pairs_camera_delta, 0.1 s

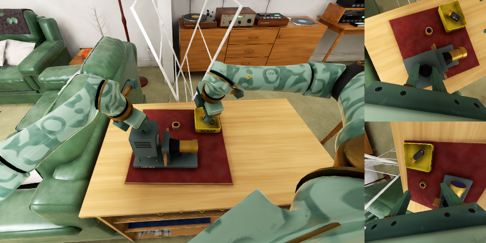R 76 -42 619, -12 33 94, 29 91 -28, 76. L -137 15 566, 23 36 90, 84 40 -37, 29. Base. Head -32 47. Camera 1451, 0 -68 -73

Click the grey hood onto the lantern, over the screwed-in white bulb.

R: position x=+0 y=+0 z=+0 | L: position x=+0 y=+18 z=+20 rotation rx=+0.1 ry=+0.0 rz=+0.0 grip=-10 | base forward=+0 left=+0 turn_left=+0.0
